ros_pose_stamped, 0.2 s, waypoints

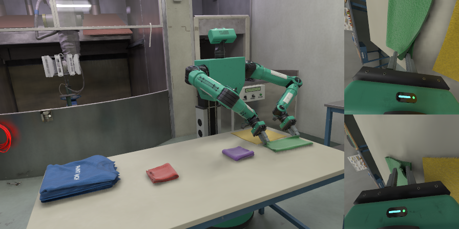R 483 18 831, 75 -11 -65, -64 10 -76, 24. L 518 251 831, 75 -11 -65, -64 9 -76, 24. Base. Camera 1472 -1087 1383, -88 41 -23, 44 89 -7
right_pose: {position: {x: 0.4828, y: 0.0176, z: 0.8309}, orientation: {x: -0.593, y: 0.688, z: -0.316, w: 0.274}}
right_gripper: {position: 0.0244}
left_pose: {position: {x: 0.5180, y: 0.2510, z: 0.8311}, orientation: {x: -0.593, y: 0.688, z: -0.318, w: 0.272}}
left_gripper: {position: 0.0240}
base: {forward: 0.0000, left: 0.0000, turn_left: 0.000}

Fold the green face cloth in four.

right_pose: {position: {x: 0.4742, y: 0.0187, z: 0.8355}, orientation: {x: -0.596, y: 0.690, z: -0.311, w: 0.269}}
left_pose: {position: {x: 0.5064, y: 0.2529, z: 0.8374}, orientation: {x: -0.595, y: 0.691, z: -0.311, w: 0.267}}
base: {forward: 0.0000, left: 0.0002, turn_left: 0.000}
